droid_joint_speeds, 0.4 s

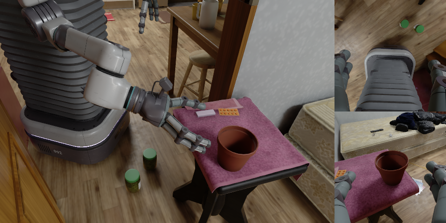R joints 22 -7 31 94 47 -48 29, 695 -419 656, 93 16 -32, 17 -98 0, 119, tips 0 -69 145, 12 68 147, -12 68 147. L joints 46 20 -66 124 42 -114 172, 413 12 720, -3 0 -100, 0 -100 0, 126, tips 0 75 145, 12 -74 147, -12 -74 147. Torso joints 153. Camera 705 -813 1012, -18 74 -64, 96 27 5

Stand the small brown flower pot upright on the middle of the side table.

[-0.04, 0.06, -0.10, 0.21, 0.03, 0.03, 0.17, 0.05, 0.000, 0.000, 0.000, 0.000, 0.000, 0.000, 0.000, 0.000, 0.000, 0.01, 0.00, -0.01, 0.00, 0.01, -0.01, 0.01, 0.00, 0.000, 0.000, 0.000, 0.000, 0.000, 0.000, 0.000, 0.000, 0.000, -0.089]
